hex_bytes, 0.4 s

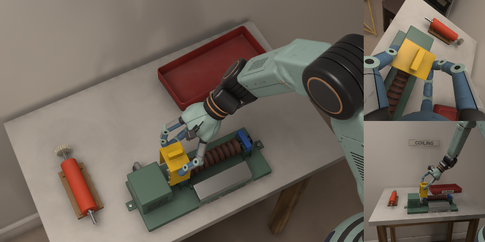R -35 1142 541, -63 71 -32, -45 0 89, 48, tips 0 -57 147, 7 18 143, -9 17 143. Base. Camera 2109, -1 88 48, 100 1 0

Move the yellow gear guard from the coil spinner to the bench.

8477F87B8800800800C33800800800800800800800800800800800800
